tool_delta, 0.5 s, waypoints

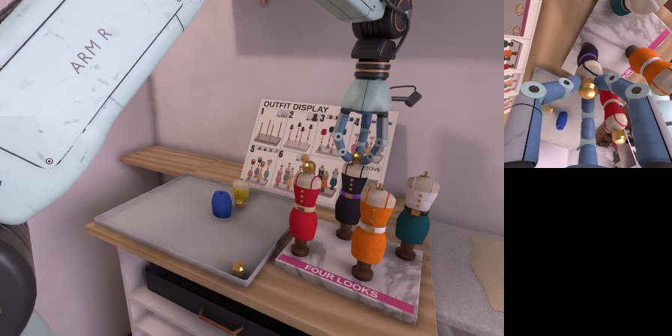R 220 174 546, 0 100 -1, -48 -1 -88, 19, tips 0 -18 146, 15 8 147, -15 9 146. Base. Camera 385, 1 36 93, 100 -3 0

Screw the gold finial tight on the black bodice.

R500500499500500522495t500501500i499500500m501500500 B500500500
